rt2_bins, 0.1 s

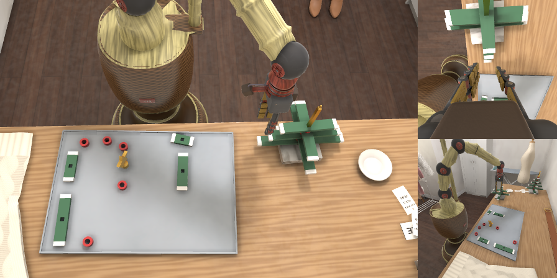R 470 394 172, 1 1 -100, 100 5 1, 43. Base. Camera 954 174 1080, -43 5 -90, 3 100 4

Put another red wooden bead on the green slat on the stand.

0 128 109 127 128 128 125 171 128 128 128
